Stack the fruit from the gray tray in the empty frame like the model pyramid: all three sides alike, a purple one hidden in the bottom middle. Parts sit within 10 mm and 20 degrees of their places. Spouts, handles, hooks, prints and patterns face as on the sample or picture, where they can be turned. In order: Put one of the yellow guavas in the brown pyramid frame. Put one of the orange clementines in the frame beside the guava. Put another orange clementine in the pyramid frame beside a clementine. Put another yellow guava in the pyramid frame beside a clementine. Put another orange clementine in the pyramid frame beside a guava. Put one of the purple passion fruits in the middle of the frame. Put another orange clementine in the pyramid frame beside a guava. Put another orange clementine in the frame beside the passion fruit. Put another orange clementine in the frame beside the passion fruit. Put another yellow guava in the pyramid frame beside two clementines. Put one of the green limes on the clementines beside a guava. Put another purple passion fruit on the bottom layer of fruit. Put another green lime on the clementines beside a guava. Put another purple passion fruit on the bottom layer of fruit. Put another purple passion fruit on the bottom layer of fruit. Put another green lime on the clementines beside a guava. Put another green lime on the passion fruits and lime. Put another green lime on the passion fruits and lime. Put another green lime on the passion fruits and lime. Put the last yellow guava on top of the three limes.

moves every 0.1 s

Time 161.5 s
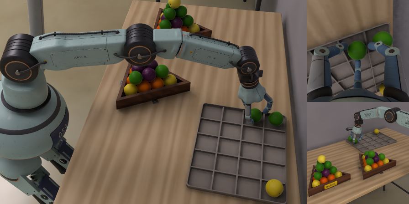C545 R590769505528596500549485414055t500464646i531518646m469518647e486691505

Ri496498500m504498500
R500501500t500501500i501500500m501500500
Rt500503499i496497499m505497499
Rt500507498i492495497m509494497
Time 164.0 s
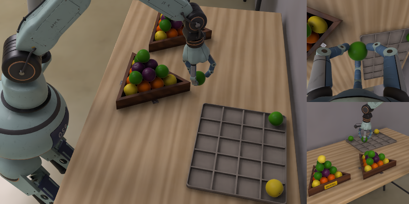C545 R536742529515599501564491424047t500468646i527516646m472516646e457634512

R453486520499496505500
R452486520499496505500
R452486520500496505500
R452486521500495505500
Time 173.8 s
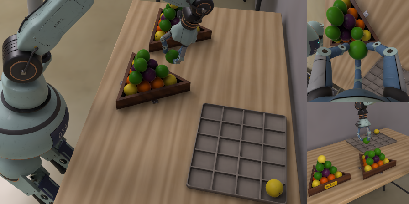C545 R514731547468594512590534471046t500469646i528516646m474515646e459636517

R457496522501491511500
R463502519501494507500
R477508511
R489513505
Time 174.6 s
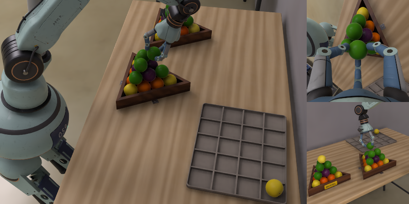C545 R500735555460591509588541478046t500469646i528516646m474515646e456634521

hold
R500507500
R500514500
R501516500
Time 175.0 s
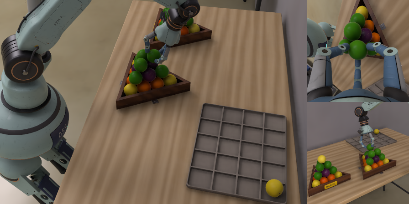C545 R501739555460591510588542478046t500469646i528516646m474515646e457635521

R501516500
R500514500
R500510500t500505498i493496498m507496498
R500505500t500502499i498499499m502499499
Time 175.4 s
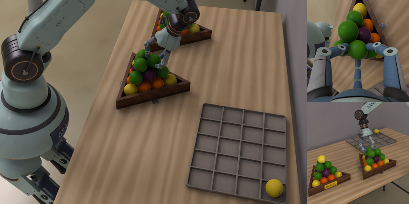C545 R501744555459591510588542478046t500469646i528516646m474515646e459637522

R500503500t500499500i501501500m499501500
Rt500497500i503502500m497502500
Rt500497500
hold
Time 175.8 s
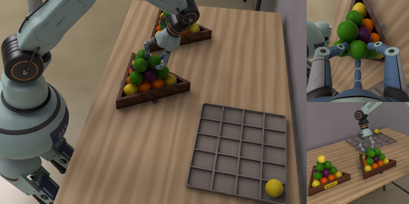C545 R501745555460591510588542478053t500465646i531518646m471517646e459638522

Rt500498500m498501500
R501498500m498501500
R503492498m498501500
R507485495500501500500i501500500
R515481486500502499500m499501500
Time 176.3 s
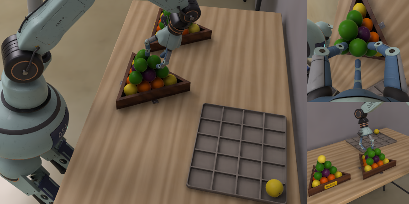C545 R502741554460591510588542477056t500464646i531518646m469518646e459637521

R523481475499503497500i501500500
R527488464499507495500i500500501
R529495458498511492500
R529501456498512491500
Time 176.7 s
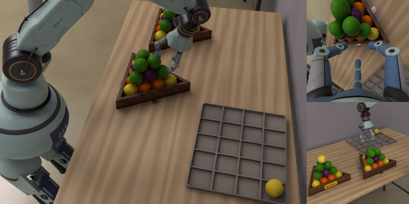C545 R513736539468594512588535468057t500464646i532518647m468518646e459635514

R529504455498513490500
R529505455497514489500
R528505456497514489500
R528506457497513490500
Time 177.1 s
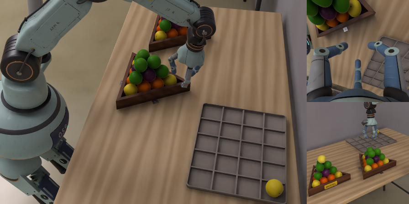C545 R526738519485598514584520449057t500464646i532518647m468518646e459635505

R528506456497513490500
R529506455497513489500
R528506456497513489500
R528506457498514489500
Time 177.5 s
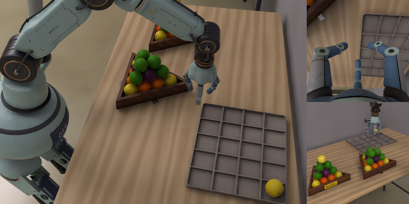C545 R538740500502599511574506433057t500464646i532518647m468518646e460637498

R528506457498514489500
R529506456497514489500
R529506457497514489500
R529507458497513490500
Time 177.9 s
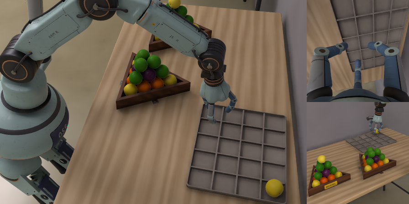C545 R551743480519598505558493419057t500464646i532518647m468518646e463641491

R528507458497513490500
R529507457497514489500
R529506457498514489500
R529506457498513489500
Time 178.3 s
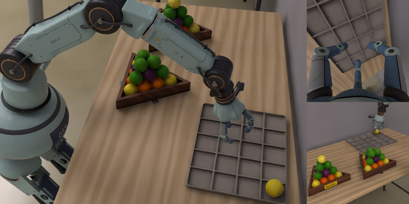C545 R563745461534594497539483409057t500464646i532518647m468518646e467648485

R529507457497513489500
R530508458497514489500
R530509459497513489500
R529513461497511491500
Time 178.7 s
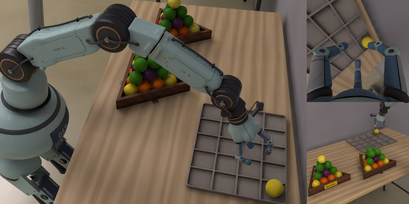C545 R576748441546587485517475405057t500464646i532518647m468518646e472659478

R528516464498508494500
R522519475499504496500
R514520485
R507513494
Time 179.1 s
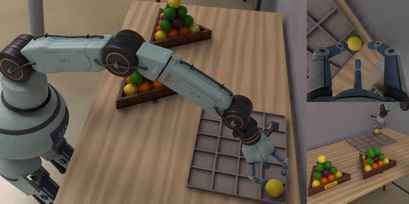C545 R585756429550585480508473404057t500464646i532518647m468518646e477675473

hold
hold
hold
hold
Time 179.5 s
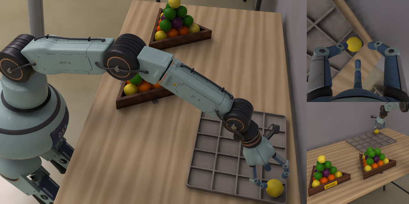C545 R585757429550584480508473404057t500464646i532518647m468518646e477676472

R503508500
R506517499
R507523499
R507522498
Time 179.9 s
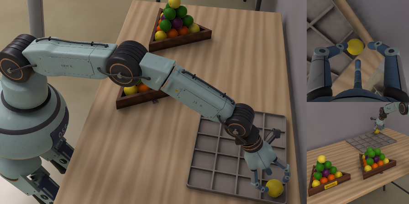C545 R587763428550584480508473404057t500464646i532518647m468518646e479683472

R505518499
R503513499t500504501i495498500m504498500
R502507499500500500500
R501503499t500504500i495497500m504498500
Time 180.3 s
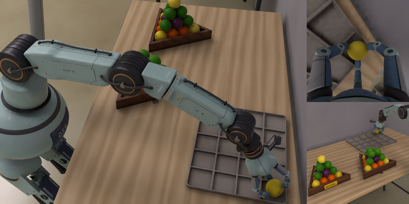C545 R589769428550584480508473404051t500467647i529517647m471517646e480691471

Rt500501500i500499500m501499500
Rt500504499i495497498m504498499
Rt500507498i491495497m508495498
Rt500510497i487493495m511493496
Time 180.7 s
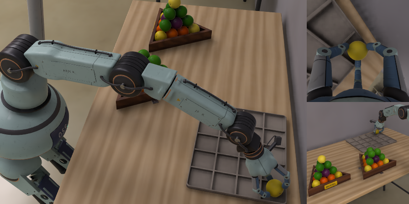C545 R589769428550584480508473404048t500468647i528516646m472517646e480691471

Ri488493496
hold
hold
R500498500i490494497m510495497
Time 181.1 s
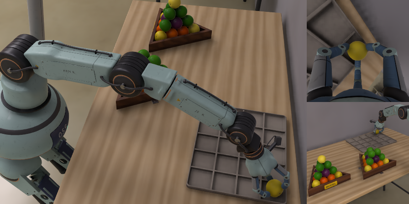C545 R589769428550584480508473404046t500469646i526516646m472515646e480691471

R500495501
R500490501
R498485502
R493480506
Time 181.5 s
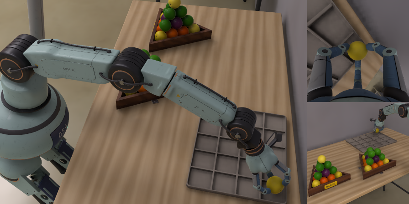C545 R588765428550584480508473404046t500469646i527516646m472516646e480688472

R489475512500500501500
R482475521500499502500
R477477529500497503500
R472480535500495505500
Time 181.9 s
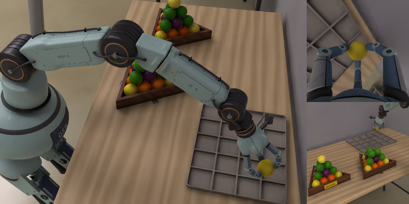C545 R580754439548586481512473405046t500469646i526516646m472516646e476668476

R469483539500494506500
R467484541500493507500
R467486542501493507500
R468486542501493507500
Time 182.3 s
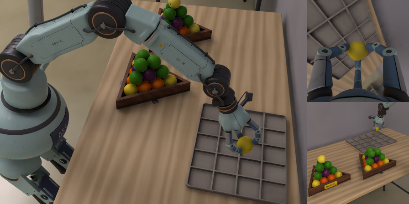C545 R566748457542590486524475406046t500469646i526516646m472516646e468650485

R468486541501493507500
R468486541500494507500
R467487541500494507500
R468487542501493507500
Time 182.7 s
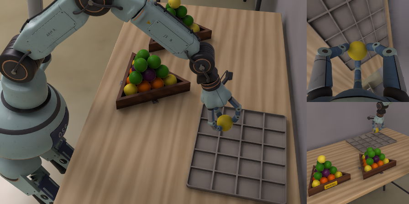C545 R552742475535593490535477409046t500469646i526516646m472516646e459637492

R468486542501493507500
R468486542501493507500
R468486542501493507500
R468486542500493507500
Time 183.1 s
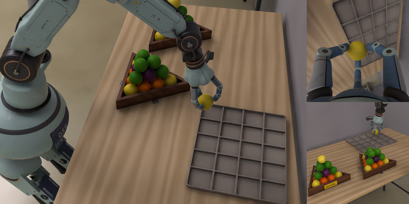C545 R539736494527596494546482413046t500469646i526516646m473516646e450628499

R468486542500493507500
R468486543501493507500
R469487542501493507500
R468486543500493507500
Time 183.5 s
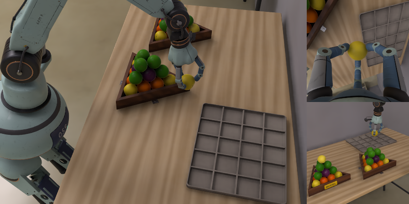C545 R525730512519598496556486418046t500469646i526516646m473516646e441622505

R469486542500494506500
R468486542501494506500
R468487542501493507500
R468486543501493507500
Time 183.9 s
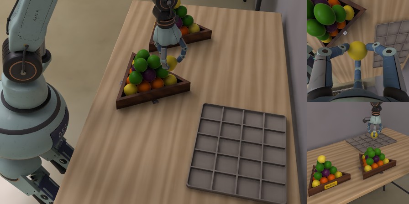C545 R511724531511599498565492424046t500469646i526516646m473516646e433618509

R469487542501494507500
R468487542501494507500
R469489542500494506500
R472496538500496504500
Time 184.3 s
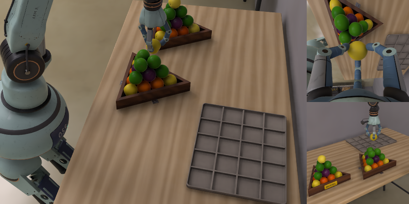C545 R497719549503600499571497430046t500469646i526516646m473516646e428616512

R477502532501498503500
R485508520i490493496m511496496
R493512509
R498509503
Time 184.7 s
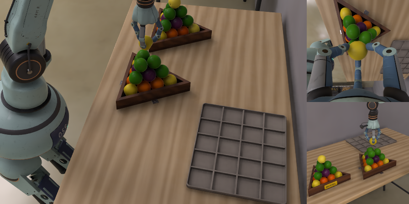C545 R492723557501600499572499431046t500469646i527515646m473516646e428616515

R500503501
Ri489494496m509495497
hold
hold
